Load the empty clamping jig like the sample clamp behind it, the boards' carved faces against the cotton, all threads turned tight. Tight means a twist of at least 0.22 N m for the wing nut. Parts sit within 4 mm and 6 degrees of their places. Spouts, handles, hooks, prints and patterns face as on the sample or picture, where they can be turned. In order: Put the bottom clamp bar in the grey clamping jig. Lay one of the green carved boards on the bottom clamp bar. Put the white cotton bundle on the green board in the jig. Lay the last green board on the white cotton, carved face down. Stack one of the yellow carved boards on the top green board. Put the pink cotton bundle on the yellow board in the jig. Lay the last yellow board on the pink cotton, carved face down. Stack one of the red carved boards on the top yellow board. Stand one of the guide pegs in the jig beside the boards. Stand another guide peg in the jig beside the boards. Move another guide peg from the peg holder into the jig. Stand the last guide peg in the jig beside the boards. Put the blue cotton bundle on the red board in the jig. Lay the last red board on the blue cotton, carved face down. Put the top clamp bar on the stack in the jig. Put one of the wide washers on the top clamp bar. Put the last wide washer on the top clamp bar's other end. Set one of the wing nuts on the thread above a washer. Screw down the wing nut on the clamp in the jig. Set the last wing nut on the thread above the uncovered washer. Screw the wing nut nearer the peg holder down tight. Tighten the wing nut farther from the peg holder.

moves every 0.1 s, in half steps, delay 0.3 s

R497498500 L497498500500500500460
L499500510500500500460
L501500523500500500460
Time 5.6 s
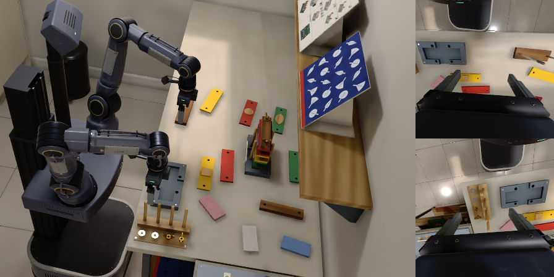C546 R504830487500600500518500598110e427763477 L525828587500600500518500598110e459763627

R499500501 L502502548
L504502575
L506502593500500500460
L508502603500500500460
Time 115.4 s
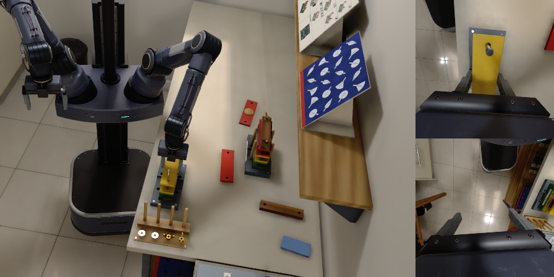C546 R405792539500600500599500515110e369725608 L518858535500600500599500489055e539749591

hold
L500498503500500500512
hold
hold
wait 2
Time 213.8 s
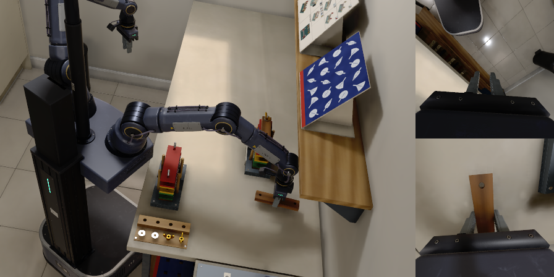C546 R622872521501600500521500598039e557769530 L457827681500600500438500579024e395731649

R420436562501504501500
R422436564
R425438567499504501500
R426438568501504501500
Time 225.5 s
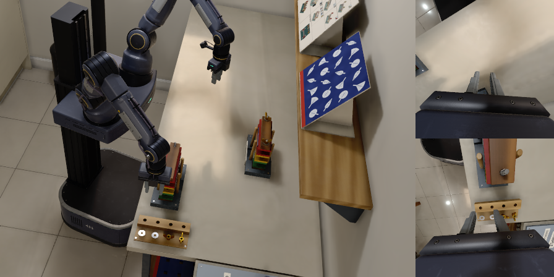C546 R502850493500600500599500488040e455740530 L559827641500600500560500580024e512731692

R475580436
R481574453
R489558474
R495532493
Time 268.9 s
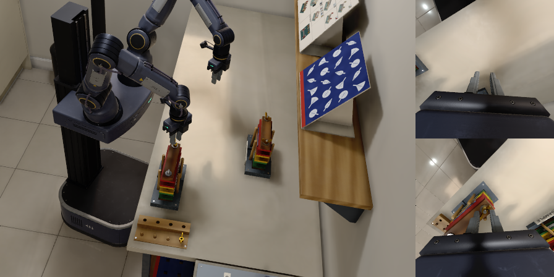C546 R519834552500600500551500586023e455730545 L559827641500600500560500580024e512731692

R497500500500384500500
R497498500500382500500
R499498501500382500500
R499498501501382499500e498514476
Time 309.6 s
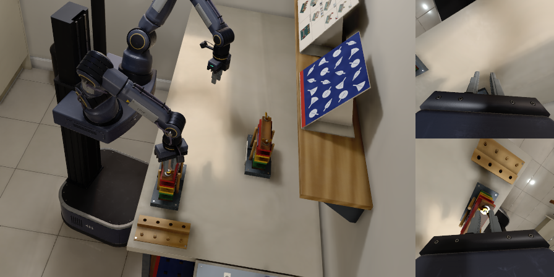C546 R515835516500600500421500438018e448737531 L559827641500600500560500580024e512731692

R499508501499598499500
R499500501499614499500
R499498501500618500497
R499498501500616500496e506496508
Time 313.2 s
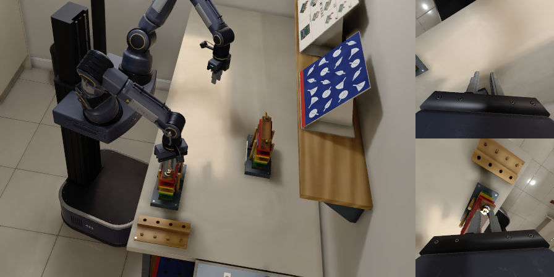C546 R515835516500600500421500438018e449737531 L559827641500600500560500580024e512731692

hold
hold
hold
R499498501500546500500
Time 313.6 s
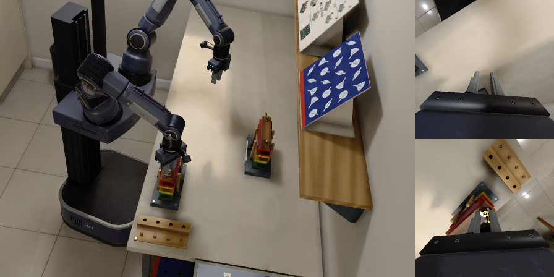C546 R515838516500600500426500433018e450738530 L559827641500600500560500580024e512731692

R499498501500592500500
R499498501500616500500
R499498501500614500497
R499498501500614500509
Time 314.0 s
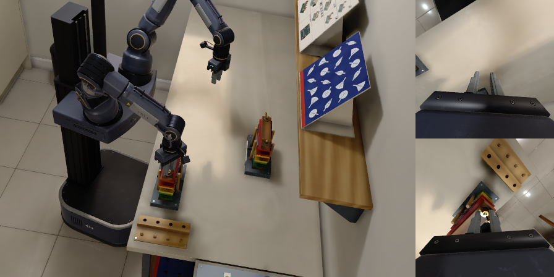C546 R515838516500600500413500450019e451738532 L559827641500600500560500580024e512731692

R499498501500618500500
R499498501500618500500
R499498501500618500500
R499498501500618500500
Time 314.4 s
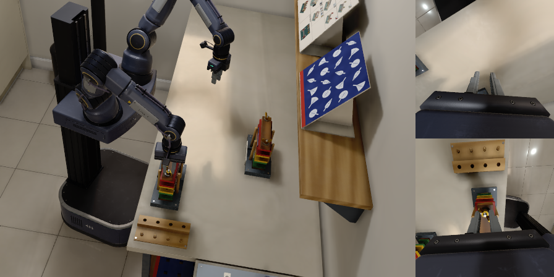C546 R515838516500600500404500528017e453736535 L559827641500600500560500580024e512731692

R499498501499618501500
R499498501499616501500
R499498501500616500500
R499498501499618499500e507496510
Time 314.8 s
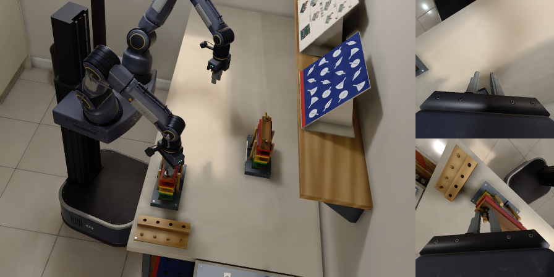C546 R515838516500600501457500590019e455734538 L559827641500600500560500580024e512731692

R499498501500618500500
R499498501500618500500
R499498501500602500504
R499496501500528500500
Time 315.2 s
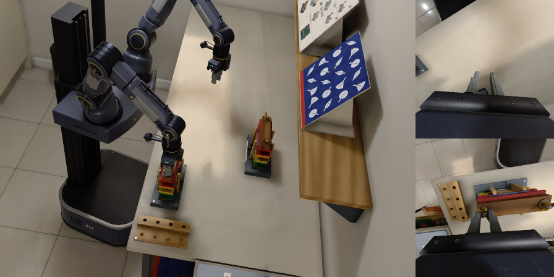C546 R515838516500600500537500593019e456733541 L559827641500600500560500580024e512731692

R499494501500448500500
R499486501500424500500
R497482500500434500500
R499484501500424500500
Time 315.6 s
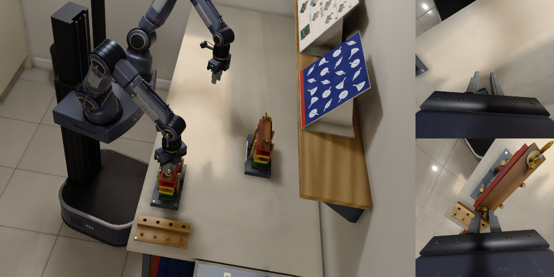C546 R515838516500600500572500569018e457733542 L559827641500600500560500580024e512731692

R497492500500402500500
R499496501500386500500
R497498500500386500500
R499498501500384500500
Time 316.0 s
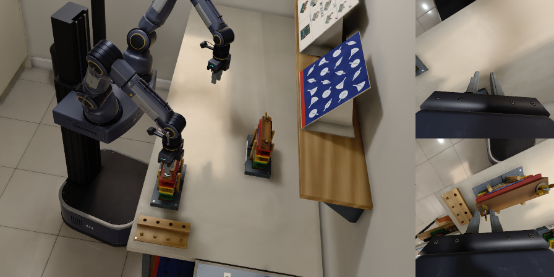C546 R515835516500600500524500597023e454733540 L559827641500600500560500580024e512731692

R499498501500384500500
R499498501501384499500
R497500500500384500496
R497500500500384500500
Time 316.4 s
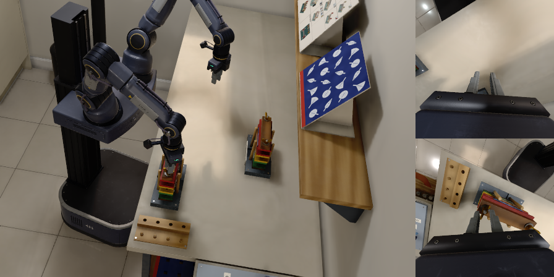C546 R515835516500600500445500584023e452734537 L559827641500600500560500580024e512731692

R499500501500382500500
R499498501500384500500
R499498501500384500500
R497498503501384499500
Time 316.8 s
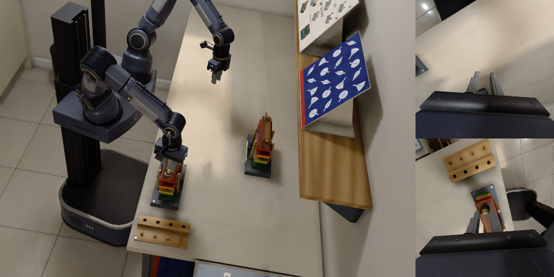C546 R515835516500600500401500515023e451736534 L559827641500600500560500580024e512731692

R499500501501392499500
R499510501500446500500
R499520501500508500500
R499518501499564499500
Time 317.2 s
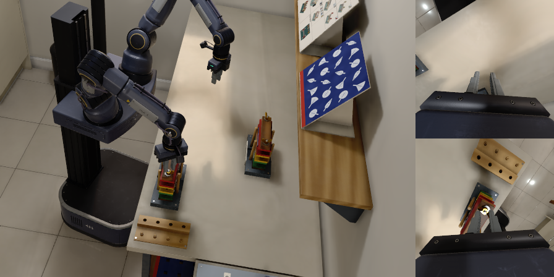C546 R515835516500600500421500438019e449737532 L559827641500600500560500580024e512731692

R499506501500598500500
R499498501500612500500
R499498501500616500497
R499498501500618500509
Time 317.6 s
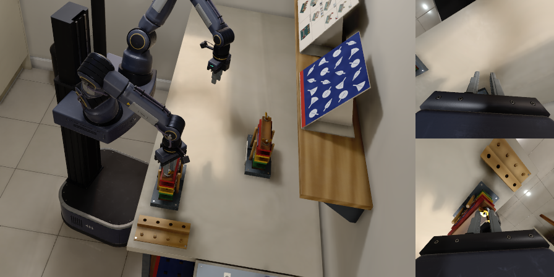C546 R515838516500600500414500449019e451737532 L559827641500600500560500580024e512731692

R499498501500618500500
R499498501500618500500
R499498501500618500500
R499498501500616500500
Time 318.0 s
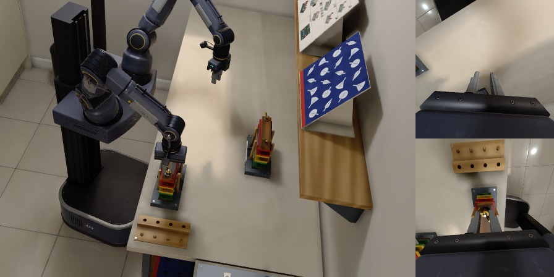C546 R515838516500600500404500529019e453736535 L559827641500600500560500580024e512731692

R499498501500616500500
R499498501500616500500
R499498501500618500500
R499498501500618500500
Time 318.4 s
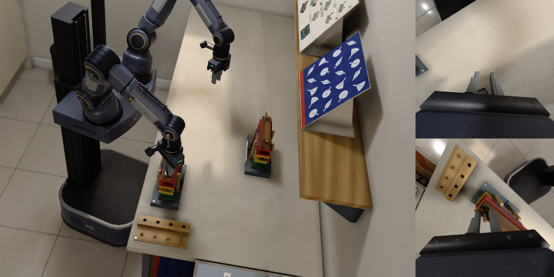C546 R515838516500600500457500590019e455734538 L559827641500600500560500580024e512731692

R499498501500616500500
R500498500500616500500
R500498500500604500510
R500496500500528500504
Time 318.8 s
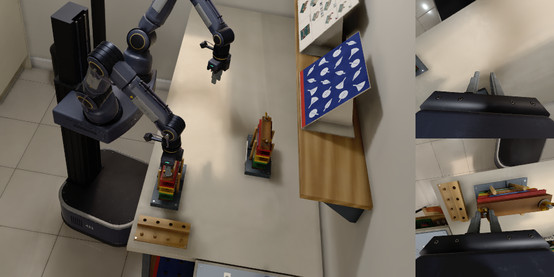C546 R515838516500600500537500593019e457733542 L559827641500600500560500580024e512731692

R499494501500448500500
R497488500500424500500
R496482502500436500500
R497482500500424500500
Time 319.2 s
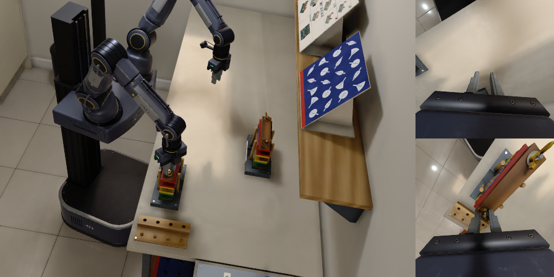C546 R515838516500600500572500569018e458732543 L559827641500600500560500580024e512731692

R499490501500402500500
R499496501500388500500
R499498501500384500500
R499500501500380500500
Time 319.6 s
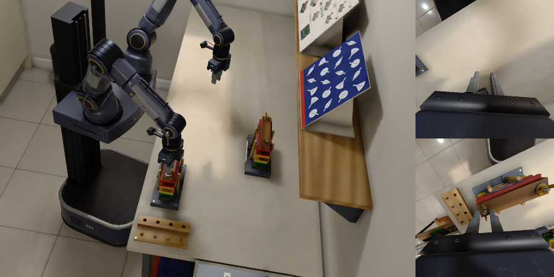C546 R515835516500600500525500597023e455732541 L559827641500600500560500580024e512731692

R497500500500384500500
R499500501500382500500
R499498501500384500495
R497498503501382499500
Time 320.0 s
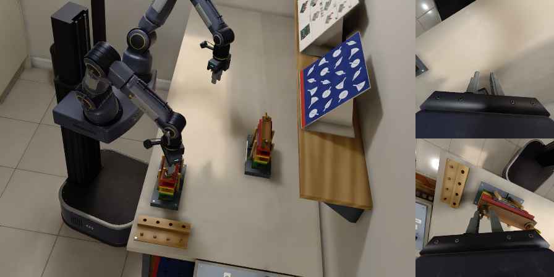C546 R515835516500600500445500584023e453734538 L559827641500600500560500580024e512731692

R499498501501382499500
R499498501500382500500
R499500501499384499500
R497500500499382499500
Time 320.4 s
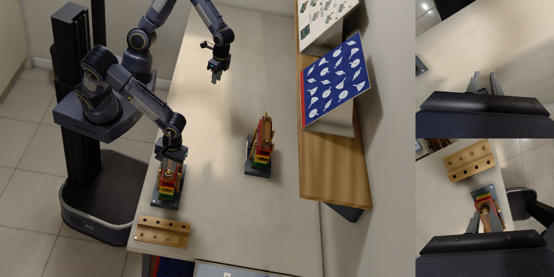C546 R515835516500600501401500516018e451735535 L559827641500600500560500580024e512731692

R497500500500394500500
R499510501500444500500
R499520501500502500500
R497518503500520500500
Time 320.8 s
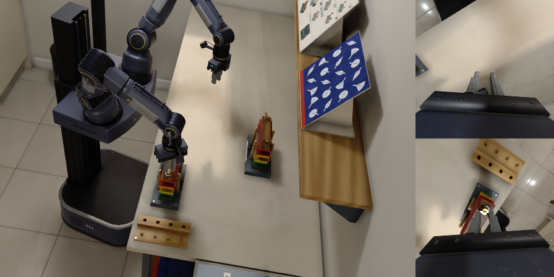C546 R515835516500600500422500438018e449737532 L559827641500600500560500580024e512731692

R499506501
hold
hold
hold
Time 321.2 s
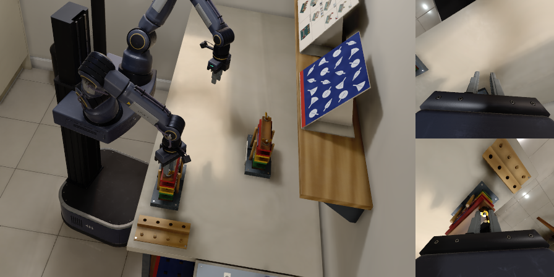C546 R515839516500600500426500433018e451738531 L559827641500600500560500580024e512731692

R499498501500544500500
R499498501500590500500
R499498501500610500500
R499498501500612500500
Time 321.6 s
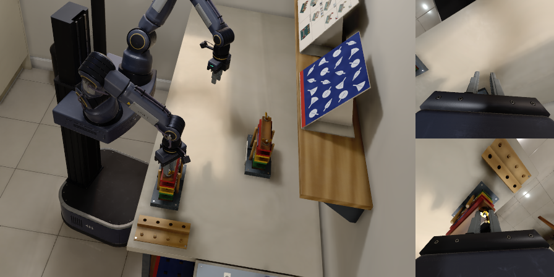C546 R515838516500600500419500441018e451737532 L559827641500600500560500580024e512731692

R499498501500614500500
R499498501500606500500
R499498501500580500500
R499498501500548500500
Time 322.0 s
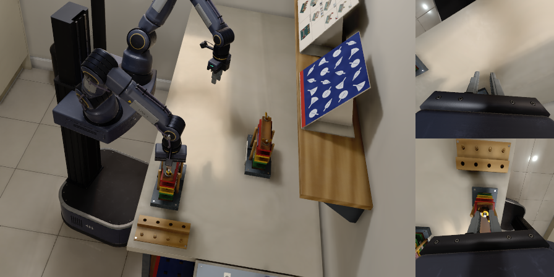C546 R515838516500600500401500516019e453736535 L559827641500600500560500580024e512731692

R499498501500526500500
R499498501500514500500
R499498501500510500500
R499498501500510500500
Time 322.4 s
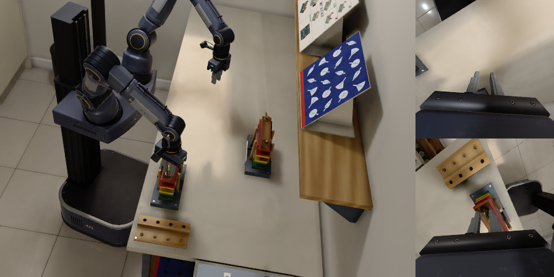C546 R515838516500600500416500555019e454735536 L559827641500600500560500580024e512731692

R499498501500510500500
R499498501500512500500
R499498501499518499500
R499498501499526499500
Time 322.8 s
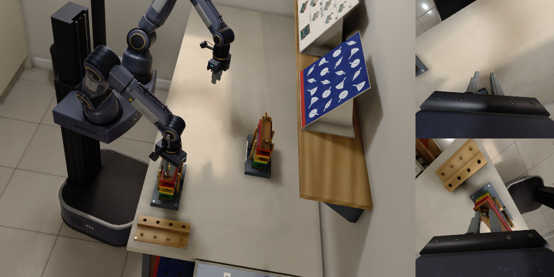C546 R515838516500600500420500560019e454735537 L559827641500600500560500580024e512731692

R499498501500528500500
R499498501500528500500
R499498501500522500500
R499498501500516500500
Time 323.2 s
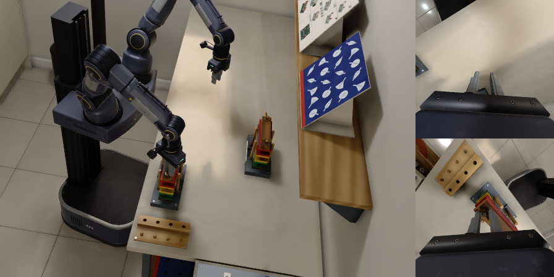C546 R515838516500600500431500572019e454734537 L559827641500600500560500580024e512731692

R499498501500512500500
R499498501500510500500
R499498501500510500500
R499498501500510500500
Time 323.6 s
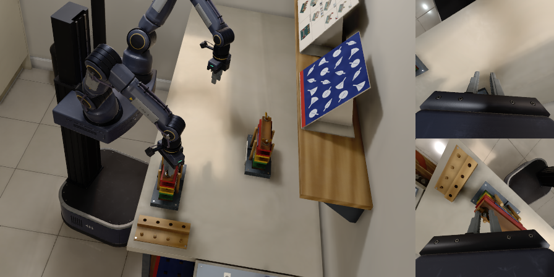C546 R515838516500600500440500580019e455734538 L559827641500600500560500580024e512731692

R499498501500518500500
R499498501500524500500
R499498501500528500500
R499498501500530500500
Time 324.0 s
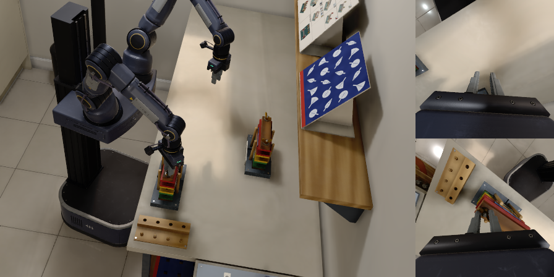C546 R515838516500600500448500585019e455734538 L559827641500600500560500580024e512731692

R499498501499530499500
R499498501499530499500
R499498501500528500500
R499498501500528500500
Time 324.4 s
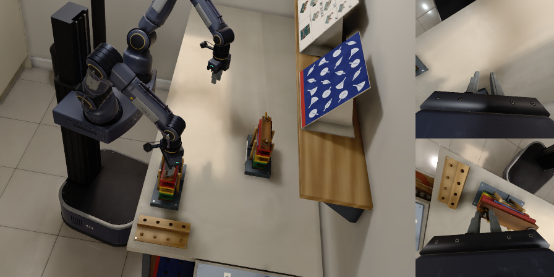C546 R515838516500600500466500594019e456734539 L559827641500600500560500580024e512731692

R499498501500522500500
R499498501500516500500
R499498501500510500500e498504493
R499498501500510500500e497504494
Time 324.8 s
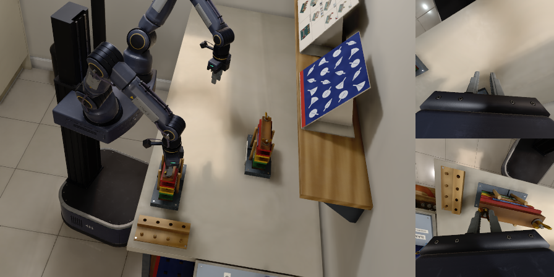C546 R515838516500600500484500599019e456733540 L559827641500600500560500580024e512731692

R499498501501510499500e500502497
R499498501501512499500
R500498500500518500500
R500498500500524500500
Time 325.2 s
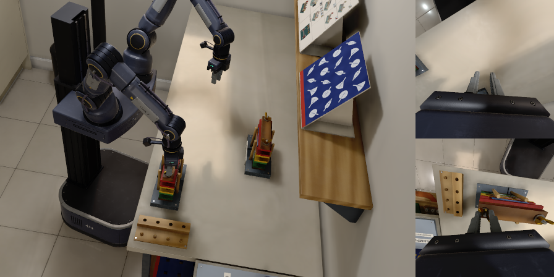C546 R515838516500600500492500600019e456734539 L559827641500600500560500580024e512731692

R499498501499528499500
R499498501499528499500
R499498501500522500500
R499498501500516500500
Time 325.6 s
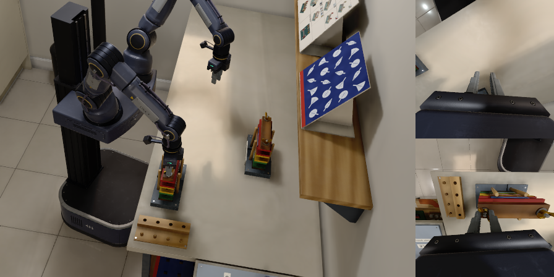C546 R515838516500600500507500600019e456733540 L559827641500600500560500580024e512731692

R499498501500512500500
R499498501500510500500
R500498500500510500500
R500498500500510500500
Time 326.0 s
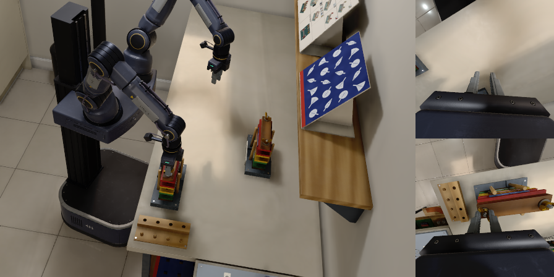C546 R515838516500600500520500598019e457733540 L559827641500600500560500580024e512731692

R499498501500518500500
R499498501500526500500
R497498500499530499500
R499498501499528499500
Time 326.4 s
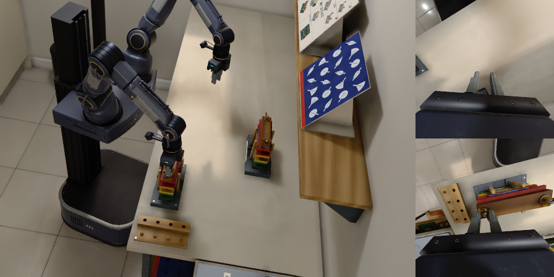C546 R515838516500600500528500596019e457733541 L559827641500600500560500580024e512731692

R499498501500530500500
R500498500500530500500
R499498501500492500500
hold
